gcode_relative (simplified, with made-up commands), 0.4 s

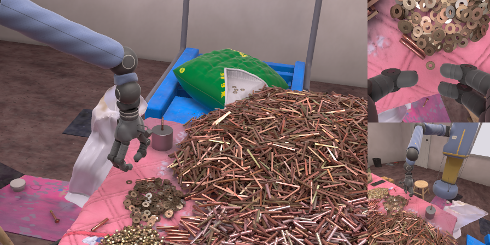R 978 -158 77, 3 1 -100, -40 -91 -2, 29, tips 0 -27 159, 15 25 160, -15 25 160. Camera 1452 -1501 1023, -19 85 -48, 97 24 4

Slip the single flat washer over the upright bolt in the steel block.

G91 G1 X2.4 Y-0.7 Z-7.2 A0.0 B0.8 C0.0 S29.4
